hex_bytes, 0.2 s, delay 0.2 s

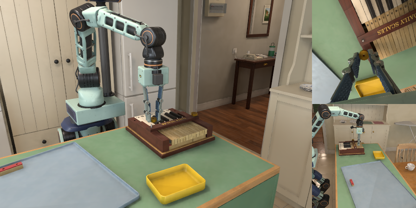R -12 328 828, -1 100 1, 92 0 39, 25. Base. Camera 472, 0 32 95, 100 0 0

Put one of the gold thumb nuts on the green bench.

6DA84E80E7F9809CC8E0C800800800
